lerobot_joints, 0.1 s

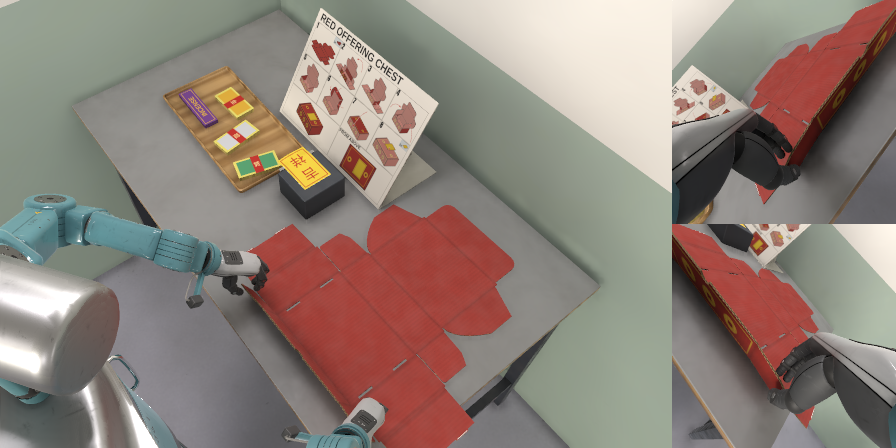R joints 18 40 -30 129 22 -79 33, 425 -192 62, 0 1 -100, 97 25 0, 21, tips 15 30 124, 21 65 125, 4 66 125. L joints 33 50 -50 129 24 -75 48, 426 185 64, 0 0 -100, -97 25 0, 21, tips 15 -29 124, 21 -65 125, 4 -66 125. Torso joints 293. Base. Camera 207 -404 1173, 35 45 -83, 78 -62 -1
{"right_j1.pos": 18.0, "right_j2.pos": 39.8, "right_j3.pos": -30.1, "right_j4.pos": 129.2, "right_j5.pos": 22.5, "right_j6.pos": -79.0, "right_j7.pos": 32.8, "right_grip.pos": 22, "right_thumb_x.pos": 15.4, "right_thumb_y.pos": 29.6, "right_thumb_z.pos": 123.6, "right_index_x.pos": 20.9, "right_index_y.pos": 65.2, "right_index_z.pos": 124.7, "right_middle_x.pos": 4.0, "right_middle_y.pos": 66.5, "right_middle_z.pos": 125.0, "left_j1.pos": 33.2, "left_j2.pos": 49.9, "left_j3.pos": -50.0, "left_j4.pos": 129.2, "left_j5.pos": 24.2, "left_j6.pos": -74.6, "left_j7.pos": 48.5, "left_grip.pos": 21, "left_thumb_x.pos": 15.3, "left_thumb_y.pos": -29.5, "left_thumb_z.pos": 123.7, "left_index_x.pos": 20.8, "left_index_y.pos": -64.7, "left_index_z.pos": 124.8, "left_middle_x.pos": 4.3, "left_middle_y.pos": -65.5, "left_middle_z.pos": 124.7, "t1.pos": 293.3, "forward.pos": 0.0, "left.pos": 0.0, "turn_left.pos": 0.0}

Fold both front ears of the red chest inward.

{"right_j1.pos": 17.8, "right_j2.pos": 39.8, "right_j3.pos": -30.4, "right_j4.pos": 128.1, "right_j5.pos": 22.5, "right_j6.pos": -77.7, "right_j7.pos": 32.1, "right_grip.pos": 18, "right_thumb_x.pos": 15.2, "right_thumb_y.pos": 31.5, "right_thumb_z.pos": 124.3, "right_index_x.pos": 20.9, "right_index_y.pos": 63.1, "right_index_z.pos": 124.7, "right_middle_x.pos": 4.0, "right_middle_y.pos": 63.2, "right_middle_z.pos": 124.9, "left_j1.pos": 33.0, "left_j2.pos": 49.7, "left_j3.pos": -50.4, "left_j4.pos": 128.0, "left_j5.pos": 24.1, "left_j6.pos": -73.2, "left_j7.pos": 47.6, "left_grip.pos": 17, "left_thumb_x.pos": 15.3, "left_thumb_y.pos": -31.4, "left_thumb_z.pos": 124.3, "left_index_x.pos": 20.8, "left_index_y.pos": -61.4, "left_index_z.pos": 125.4, "left_middle_x.pos": 4.3, "left_middle_y.pos": -62.2, "left_middle_z.pos": 125.1, "t1.pos": 293.4, "forward.pos": 0.1, "left.pos": 0.0, "turn_left.pos": 0.0}
